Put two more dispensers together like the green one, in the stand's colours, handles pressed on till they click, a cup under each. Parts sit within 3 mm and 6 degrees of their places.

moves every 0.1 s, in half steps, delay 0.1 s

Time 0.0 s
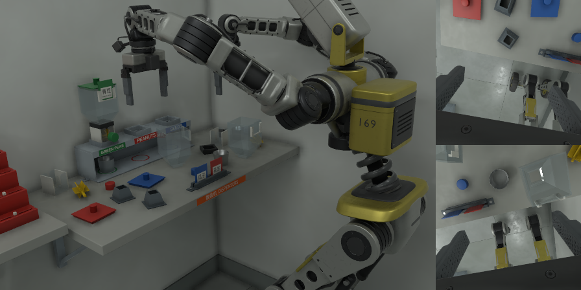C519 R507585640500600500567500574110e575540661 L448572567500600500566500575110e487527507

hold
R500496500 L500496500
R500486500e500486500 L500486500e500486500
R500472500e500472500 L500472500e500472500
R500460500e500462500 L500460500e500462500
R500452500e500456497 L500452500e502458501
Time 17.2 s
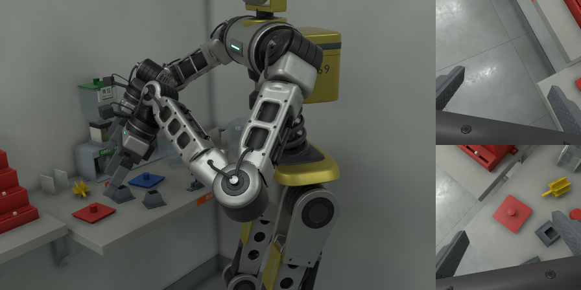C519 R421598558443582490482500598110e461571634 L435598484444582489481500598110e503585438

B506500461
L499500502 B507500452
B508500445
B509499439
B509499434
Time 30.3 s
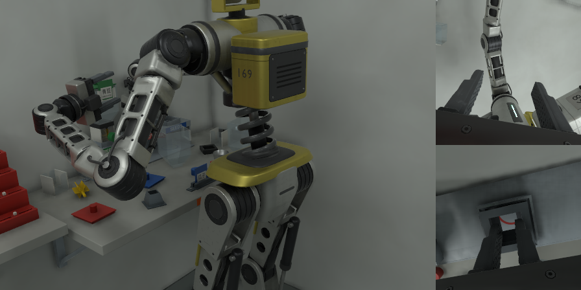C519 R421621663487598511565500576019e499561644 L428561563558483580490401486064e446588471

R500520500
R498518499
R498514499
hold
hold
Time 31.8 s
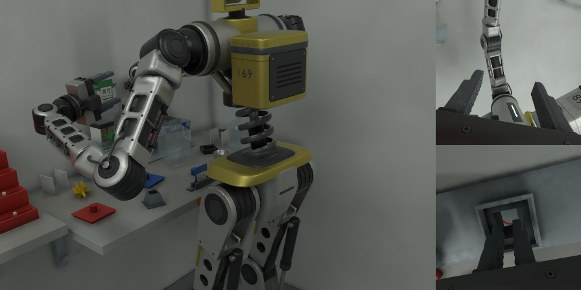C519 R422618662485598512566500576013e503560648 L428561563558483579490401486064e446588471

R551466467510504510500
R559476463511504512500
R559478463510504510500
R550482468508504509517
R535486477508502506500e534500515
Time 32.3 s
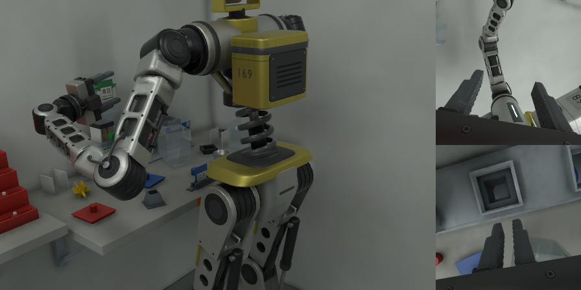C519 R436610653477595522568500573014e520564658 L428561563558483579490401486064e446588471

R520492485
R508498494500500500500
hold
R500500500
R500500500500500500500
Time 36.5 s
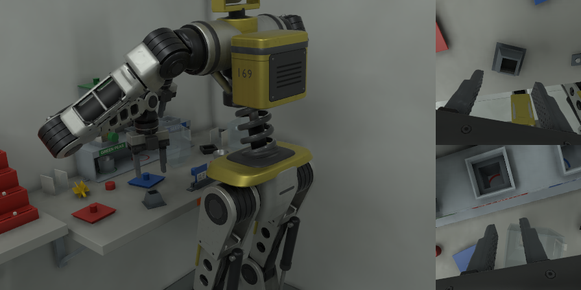C519 R440608650474594524569500573030e523563659 L446628568500600500589500545064e408577506

L500516500
L500532500
L502550501499500502500
L500566500
L500568500
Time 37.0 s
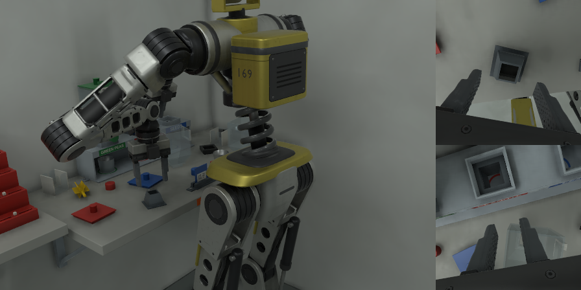C519 R440608650474594524569500573030e523563659 L446638568500600500589501546069e410580505

L500562500
L500546500
L500532500
L500516500
hold
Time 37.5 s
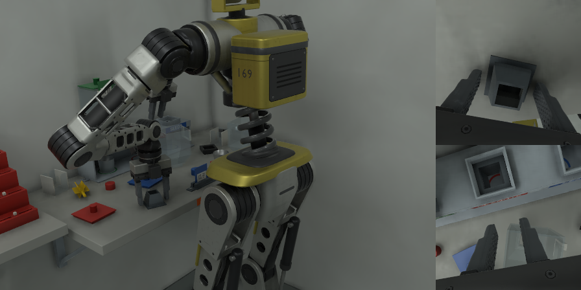C519 R440608650474594524569500573030e523563659 L446650568500600500589501545069e413583505

hold
L500500500500500500471
L500500500
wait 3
L500498500500500500495
hold
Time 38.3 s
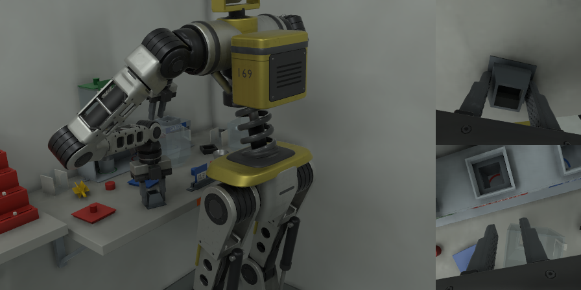C519 R440608650474594524569500573030e523563659 L446650568500600500589501545044e413583505

L500500500
hold
R501500498499500502482 L500498500
R505494494492500506500 L500484500
R511488486481500513500 L500466503503500497500
R519480474469498521500 L503442518512496489500
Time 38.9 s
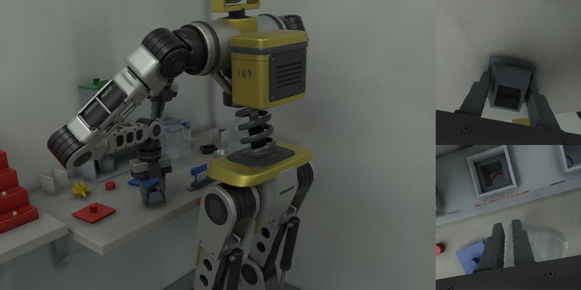C519 R441607649470594518569509572012e526564660 L446646568501600501589499545044e412582504

R526472462457496530500 L508424535523492478500
R533462454445496538500 L514418556540488461500e479456459
R537456452440494541500 L515418572552486447500
R539452449439492543500 L516414578555486439500
R539450449439490546500 L515410580555486439500
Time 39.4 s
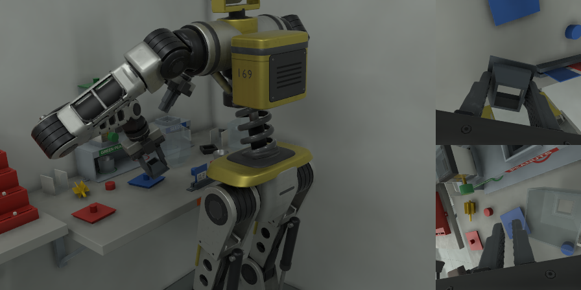C519 R450596636440574471552564556012e554571660 L450624584536585538573449544044e408572494

R541448451441490547500 L513408578554486438500
R539446452441490547500 L512406577553488435500
R529452452447492542500 L507406576552490434500
R516464456458494535500 L505406572549492434500
R499482463477496522500e507530472 L505412563545494439500
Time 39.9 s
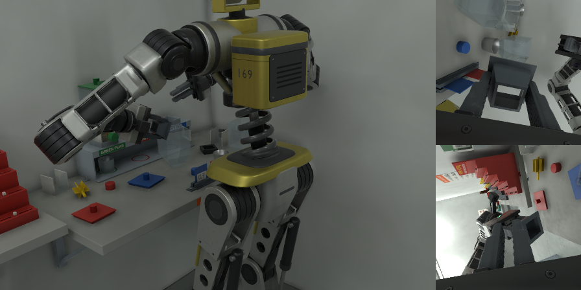C519 R459583623423523441516597517012e573579650 L452598605565524572523403512044e414580493

R489496473490498510500 L504422555540498445500
R490500484 L501440540530500457500
R497502495 L501462524520500473500
L502482510510500488500
L503494503
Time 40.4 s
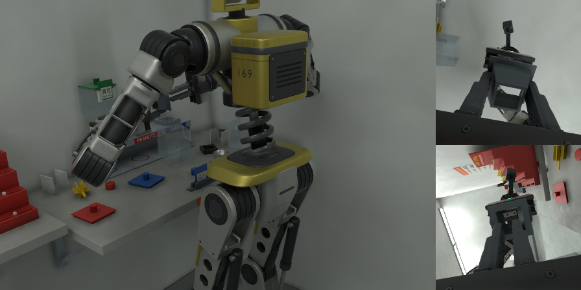C519 R458582620423517439511599513012e572581649 L453584614566483574489401487044e426594502

hold
hold
R492502491
R484504482
R479506478502498501500
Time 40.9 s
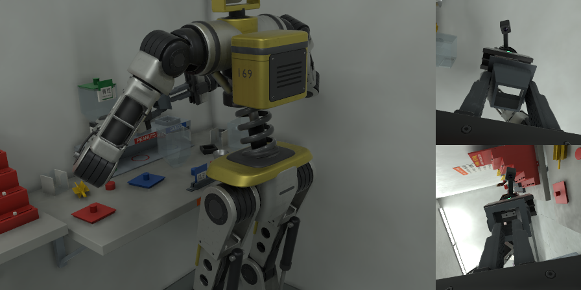C519 R456583618423517439511599513012e570582648 L453584614566483574489401487044e426594502

R478506477
R481504479
R487504484
R494502492
R497500497500500500509
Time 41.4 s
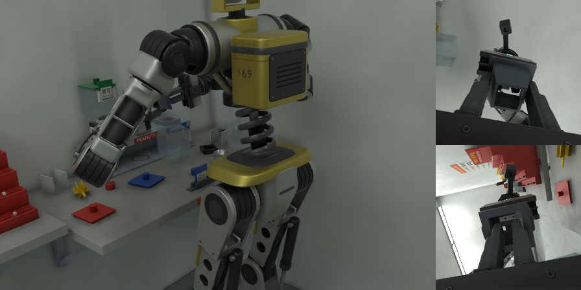C519 R452584613423517438511599513012e566585648 L453584614566483574489401487044e426594502

hold
hold
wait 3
L500500500500500500520
hold
hold
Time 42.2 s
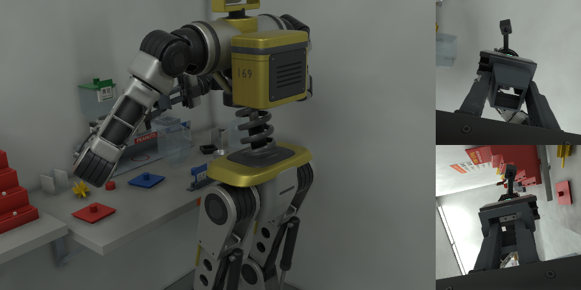C519 R452584613423517438511599513019e565585648 L453584614566483574489401487063e426594502

hold
L494502495
L483504483
L469514472493498505500
R500500500 L457530464483496514500
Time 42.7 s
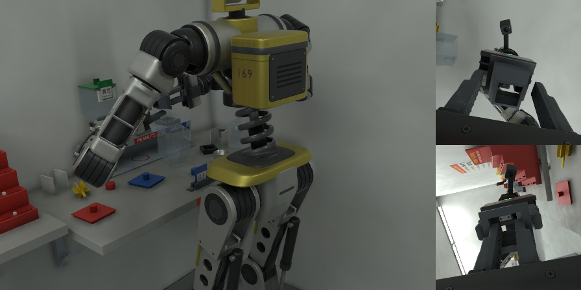C519 R452584613423517438511599513019e565585648 L450585612566484574490401488064e425592498

R505500507 L453548472467494527500
R515498520501502498500 L456562487452490543500
R516504544509502492500 L460568498444488552500
R506514568522500479500 L457568498444488555500
R493526590533500470500 L453568497446490556500
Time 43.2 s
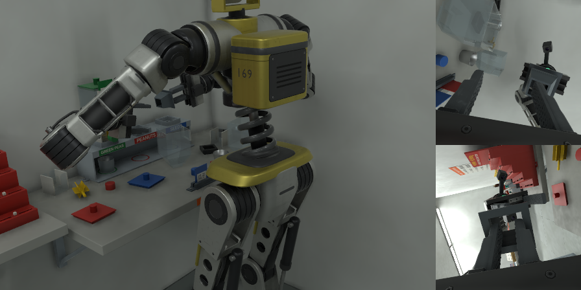C519 R454585620424523440515597518019e567580652 L438600607555537575525407527064e408572495

R485536607542500462500 L450568495446490559500
R484540617548500457500 L448566494446488562500
R483540621550500455500 L445564491445490564500
R483538621550500455500 L445558491448492563500
R483538624551500457500 L450550492454494558500
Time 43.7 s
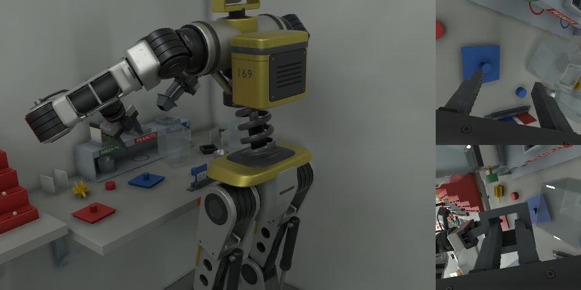C519 R450595650442571460548569555019e550566663 L424618605511589544561459568064e402569513

R485536622551500457500 L460538493463496548500
R485534622551500454500 L471526494472498534500
R485534615548498457500 L483516496483500520500
R488538599542498465500 L494508498492500509500
R493542572530500476500
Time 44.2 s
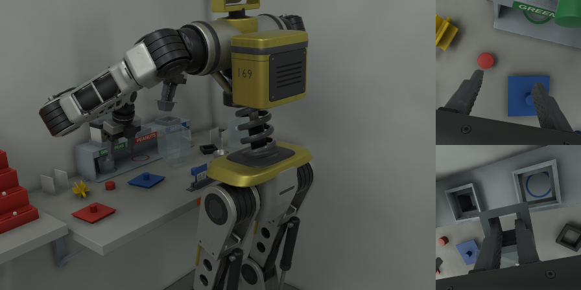C519 R446604684478598500565514575019e525555663 L416626603479596519566500575064e403571526

R495540535516500487500
R497532510e487502494
R500518500
hold
hold
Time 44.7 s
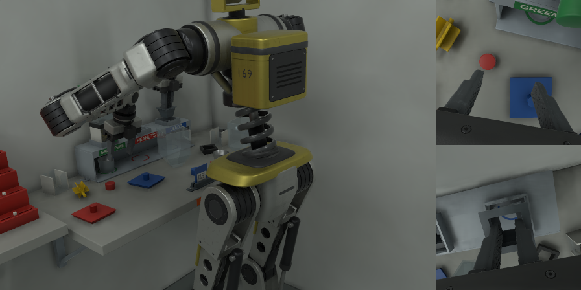C519 R445612691487599511566500575019e521555661 L416626603478596518566501575064e403571526

R498502499
hold
hold
hold
R500512500
R501526498
